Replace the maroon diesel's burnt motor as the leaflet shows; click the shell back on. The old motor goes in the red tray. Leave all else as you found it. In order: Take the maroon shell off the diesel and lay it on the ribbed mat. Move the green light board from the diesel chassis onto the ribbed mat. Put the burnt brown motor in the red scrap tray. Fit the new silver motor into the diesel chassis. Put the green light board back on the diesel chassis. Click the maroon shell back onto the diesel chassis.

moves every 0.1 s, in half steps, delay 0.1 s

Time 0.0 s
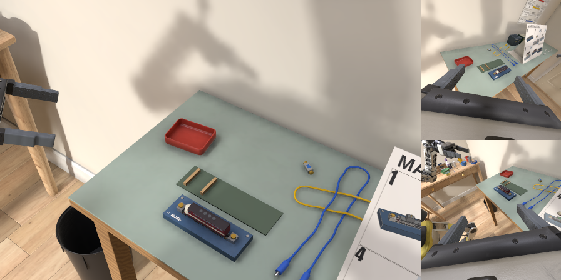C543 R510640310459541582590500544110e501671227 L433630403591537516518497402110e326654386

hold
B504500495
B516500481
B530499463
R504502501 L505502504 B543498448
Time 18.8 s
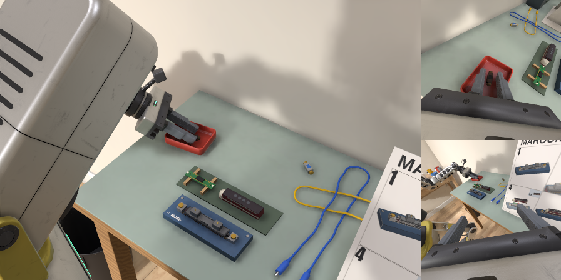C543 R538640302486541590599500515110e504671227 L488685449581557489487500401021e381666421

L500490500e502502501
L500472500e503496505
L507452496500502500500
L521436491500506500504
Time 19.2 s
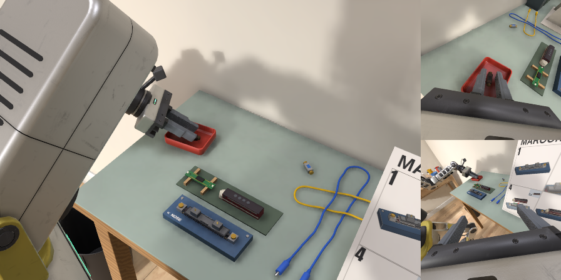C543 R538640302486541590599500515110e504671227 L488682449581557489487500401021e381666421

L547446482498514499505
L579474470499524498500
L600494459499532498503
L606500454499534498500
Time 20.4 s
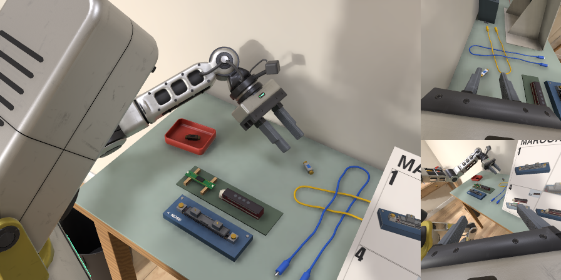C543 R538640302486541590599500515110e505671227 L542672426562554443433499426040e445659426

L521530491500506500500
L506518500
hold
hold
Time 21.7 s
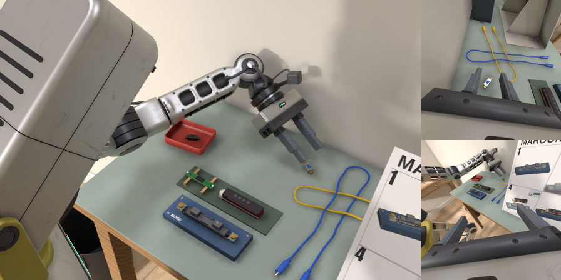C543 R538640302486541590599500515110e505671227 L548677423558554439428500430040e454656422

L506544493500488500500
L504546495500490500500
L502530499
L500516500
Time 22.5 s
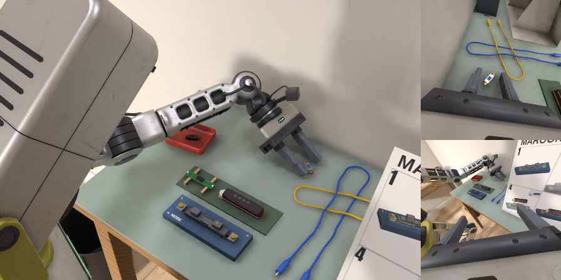C543 R538640302486541590599500515110e505671227 L549685422562554443433500426040e451661421

hold
hold
L500502500
hold
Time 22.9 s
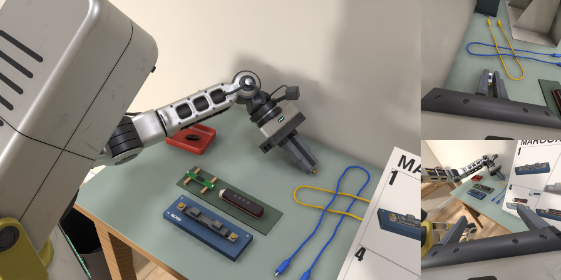C543 R538640302486541590599500515110e505671227 L549685423562554443433500426011e451661421

hold
L500494500
L500482500
L500456500
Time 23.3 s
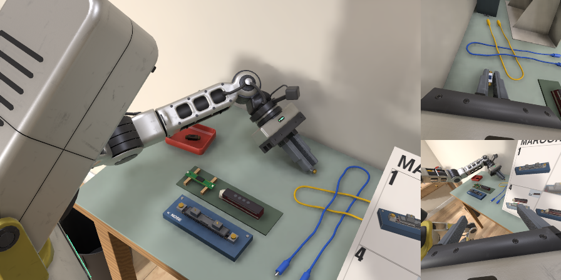C543 R538640302486541590599500515110e505671227 L549684423562554443433500426011e451661421

L493438496
L468442479
L441460459500498500500e434538513
L423480448498496499500
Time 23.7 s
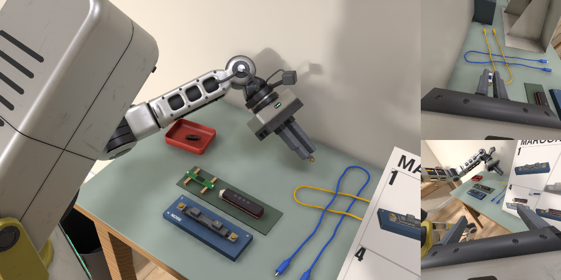C543 R538640302486541590599500515110e505671227 L545673420563554444433500426011e447660424

L416492444
L415500441498498499500
L415500441500498500500
L415500441500498500500
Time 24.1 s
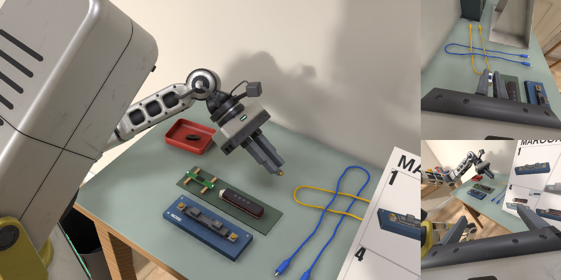C543 R538640302486541590599500515110e505671227 L527672408565554446436500423011e429669426

L415500441498498499500e413518493
L415502441498496499500e414514489
L416500442
L420500445500498500500
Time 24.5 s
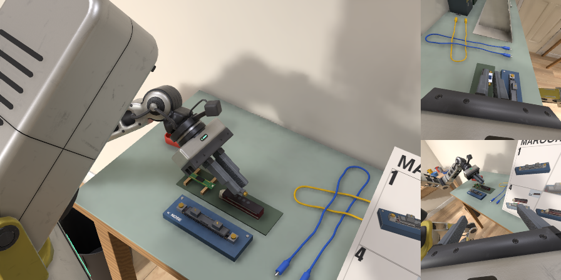C543 R538640302486541590599500515110e504671227 L509672395566554448438500422011e409673425

L426504451499498502500
L449514465
L476524483
L493518496
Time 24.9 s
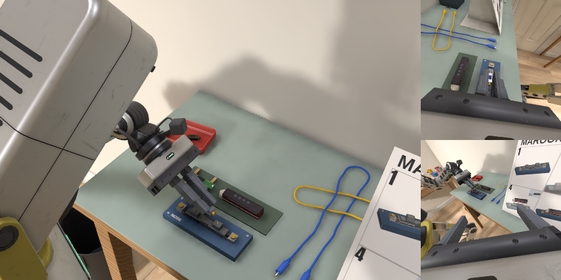C543 R538640302486541590599500515110e505671227 L496673387566554449439500421011e394671423

hold
L500500500
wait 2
L500502500501498498500
L502504501
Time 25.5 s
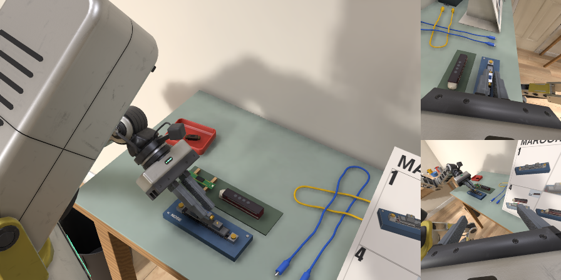C543 R538640302486541590599500515110e505671227 L495675386566554448439500421011e392672422

L500510500
L500516500
L500518500
L500516500
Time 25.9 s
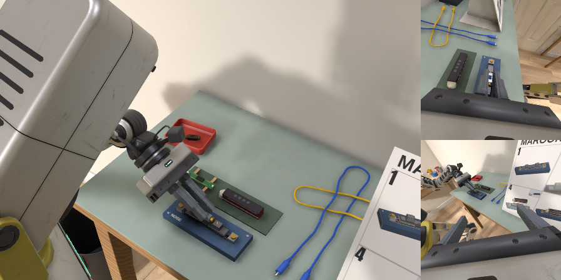C543 R538640302486541590599500515110e505671227 L495677386567554449439500420011e391672421

L500510500
L500506500
L500504500499500502500
hold
L500500500500500500500
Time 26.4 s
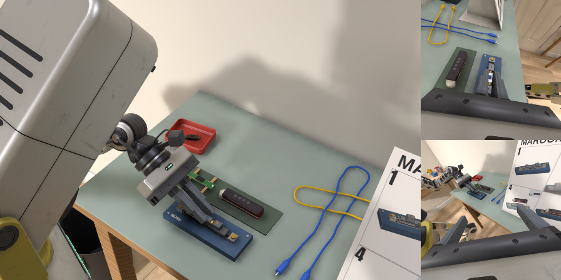C543 R538640302486541590599500515110e505671227 L495679386568553449440500420011e390673420

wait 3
L500500500500500500514
L500500500500500500513
hold
hold
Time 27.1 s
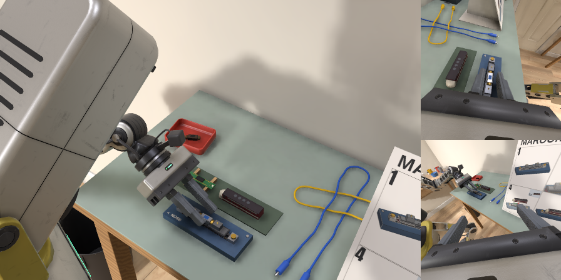C543 R538640302486541590599500515110e505671227 L495679386568553449440500420024e390673420

hold
L500490500
L499476502499500502505
L497472520501500502500
L494476546503500505500
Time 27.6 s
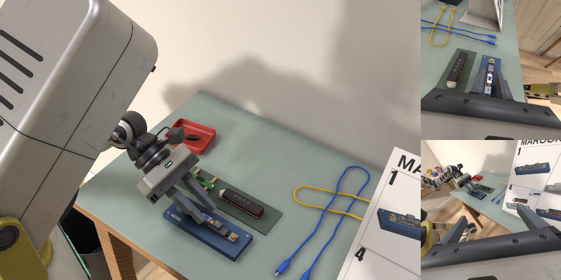C543 R538640302486541590599500515110e505671227 L495676386567554449440500420026e391672421

L490488574505500505500
L490500590505502505500
L489510594504502507500
L490514590506500508500
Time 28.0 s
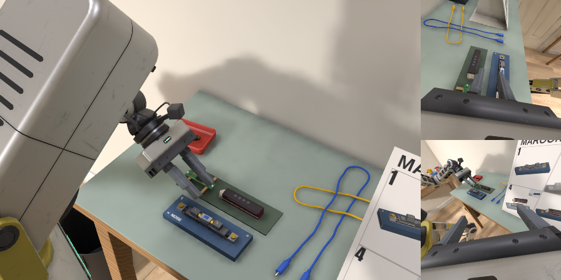C543 R538640302486541590599500515110e505671227 L493674401565557450439500421029e390666425

L493520564505500505505
L495530532
L497524510500500500497
L499510502
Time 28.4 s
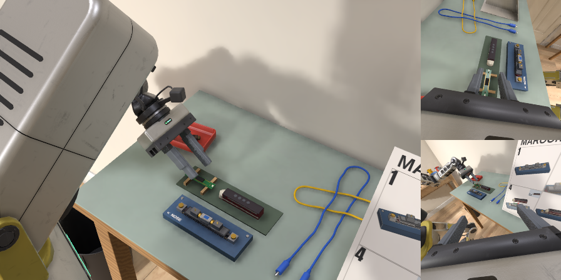C543 R538640302486541590599500515110e505671227 L492678415562561451439500421034e390664427

L500502500
hold
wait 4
L502500501
hold
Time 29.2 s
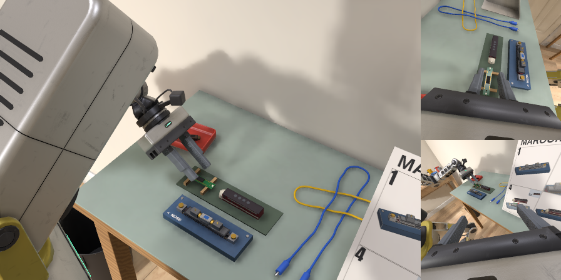C543 R538640302486541590599500515110e505671227 L492679415563561452439500421031e389665427

hold
hold
L500512500
L501524498
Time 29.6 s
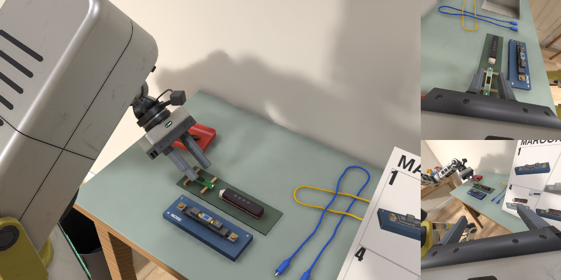C543 R538640302486541590599500515110e505671227 L492680415563561452439500421031e389665427

L501528498
L500524500
L500516500
hold
